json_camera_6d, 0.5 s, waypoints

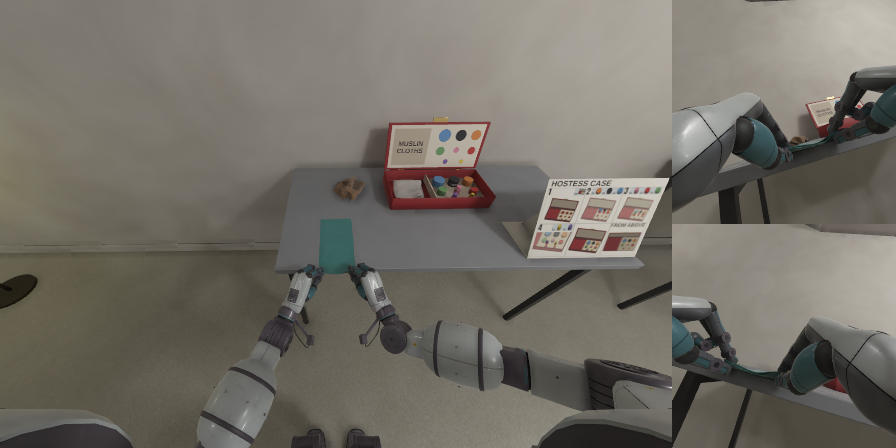R 59 168 811, -48 -28 83, 0 -95 -32, 0, tips 21 46 154, 25 65 155, 9 55 79. L -59 174 814, 46 -27 85, 1 95 30, 0, tips 21 -46 154, 25 -65 155, 9 -55 80. Base. Head 0 48. Camera 733, 0 -67 -74
{"right": {"position": [0.059, 0.168, 0.811], "rotation": [-0.878, 0.153, -0.453, 0.001, -0.946, -0.323], "gripper": 0.000, "thumb": [0.021, 0.046, 0.154], "index": [0.025, 0.065, 0.155], "middle": [0.009, 0.055, 0.079]}, "left": {"position": [-0.059, 0.174, 0.814], "rotation": [0.888, 0.131, -0.441, 0.007, 0.954, 0.299], "gripper": 0.000, "thumb": [0.021, -0.046, 0.154], "index": [0.025, -0.065, 0.155], "middle": [0.009, -0.055, 0.080]}, "base": [0.000, 0.000, 0.000], "head": [0.000, 0.837]}

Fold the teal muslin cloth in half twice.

{"right": {"position": [0.059, 0.160, 0.805], "rotation": [-0.881, 0.132, -0.454, 0.005, -0.958, -0.287], "gripper": 0.000, "thumb": [0.022, 0.061, 0.149], "index": [0.027, 0.052, 0.150], "middle": [0.009, 0.056, 0.079]}, "left": {"position": [-0.059, 0.166, 0.808], "rotation": [0.888, 0.115, -0.445, 0.007, 0.965, 0.263], "gripper": 0.000, "thumb": [0.023, -0.064, 0.149], "index": [0.028, -0.049, 0.149], "middle": [0.009, -0.056, 0.078]}, "base": [0.001, -0.001, 0.000], "head": [0.002, 0.836]}
